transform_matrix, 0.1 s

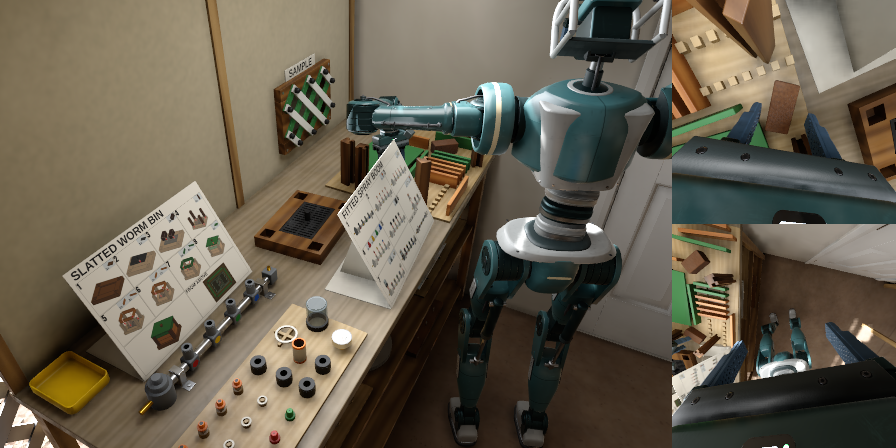R 404 -103 1332, 0 0 -100, 0 -100 0, 110. L 299 444 964, -18 -11 -98, -55 84 0, 61. Base. Camera -1196 510 1835, 80 7 -59, 7 -100 -1
right matrix: 1.000 -0.001 0.001 0.404 -0.001 -1.000 0.000 -0.103 0.001 0.000 -1.000 1.332; gripper: 0.110
left matrix: -0.819 -0.546 -0.176 0.299 -0.534 0.838 -0.113 0.444 0.209 0.002 -0.978 0.964; gripper: 0.061
base: 0.000 0.000 0.000

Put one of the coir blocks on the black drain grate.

right matrix: 1.000 -0.001 0.001 0.404 -0.001 -1.000 0.001 -0.103 0.001 -0.001 -1.000 1.332
left matrix: -0.822 -0.542 -0.173 0.300 -0.530 0.840 -0.114 0.444 0.207 -0.002 -0.978 0.949
